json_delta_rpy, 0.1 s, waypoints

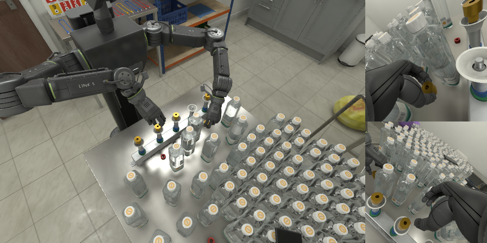R 463 -48 250, -2 14 -99, 99 15 0, 36, tips 13 15 105, 20 63 105, 5 63 105, -8 34 56, -18 33 50. L 534 181 99, -10 -9 -99, -66 75 0, 20, tips 13 -23 104, 20 -55 105, 6 -56 106, -8 -34 52, -18 -34 47. Base. Camera 831 -242 823, -43 38 -82, 64 77 3

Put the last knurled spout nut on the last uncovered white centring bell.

{"right": {"position": {"x": 0.3, "y": -0.3, "z": 0.1}, "thumb": {"thumb_x": 0.2, "thumb_y": -0.2, "thumb_z": -0.9}, "index": {"index_x": 0.0, "index_y": 0.8, "index_z": 0.1}, "middle": {"middle_x": 0.0, "middle_y": 0.1, "middle_z": 0.0}, "ring": {"ring_x": 0.0, "ring_y": 0.0, "ring_z": -1.0}, "little": {"little_x": -0.6, "little_y": 0.9, "little_z": -0.8}}, "left": {"position": {"x": -0.8, "y": -0.1, "z": 49.2}, "rotation": {"roll": 0.0, "pitch": 0.1, "yaw": 3.5}, "grip": 0.07, "thumb": {"thumb_x": 1.6, "thumb_y": -16.6, "thumb_z": -5.4}, "index": {"index_x": -1.4, "index_y": 8.7, "index_z": -2.1}, "middle": {"middle_x": -0.5, "middle_y": 9.8, "middle_z": -3.5}, "ring": {"ring_x": -0.1, "ring_y": 0.1, "ring_z": -1.0}, "little": {"little_x": -0.1, "little_y": 0.2, "little_z": -1.5}}, "base": {"forward": 0.0, "left": 0.5, "turn_left": 0.0}}
